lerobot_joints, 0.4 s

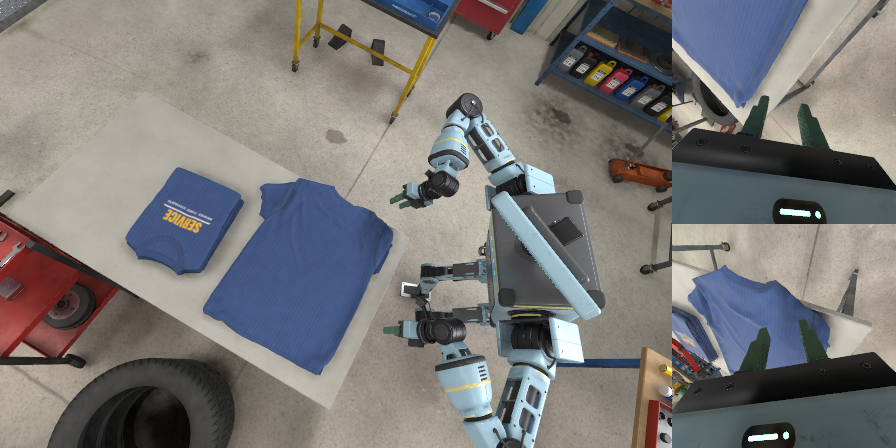R joints 135 55 -101 139 -111 82 -3, 441 -210 963, 47 -1 -88, -88 1 -47, 41. L joints 140 64 -108 140 -111 77 -11, 444 254 965, 49 0 -87, -87 -1 -49, 41. Torso joints 388. Base. Camera 784 379 2043, -10 -39 -91, -98 -10 15
{"right_j1.pos": 134.6, "right_j2.pos": 55.2, "right_j3.pos": -101.4, "right_j4.pos": 139.2, "right_j5.pos": -110.9, "right_j6.pos": 81.9, "right_j7.pos": -3.3, "right_grip.pos": 37, "left_j1.pos": 140.2, "left_j2.pos": 64.4, "left_j3.pos": -107.8, "left_j4.pos": 139.8, "left_j5.pos": -110.9, "left_j6.pos": 76.8, "left_j7.pos": -10.9, "left_grip.pos": 37, "t1.pos": 387.5, "forward.pos": 0.0, "left.pos": 0.0, "turn_left.pos": 0.0}

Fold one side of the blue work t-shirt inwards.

{"right_j1.pos": 134.6, "right_j2.pos": 55.1, "right_j3.pos": -101.4, "right_j4.pos": 139.1, "right_j5.pos": -110.8, "right_j6.pos": 82.0, "right_j7.pos": -3.3, "right_grip.pos": 37, "left_j1.pos": 140.2, "left_j2.pos": 64.5, "left_j3.pos": -107.8, "left_j4.pos": 139.7, "left_j5.pos": -111.0, "left_j6.pos": 76.7, "left_j7.pos": -11.0, "left_grip.pos": 37, "t1.pos": 387.5, "forward.pos": 19.3, "left.pos": 68.2, "turn_left.pos": -4.5}
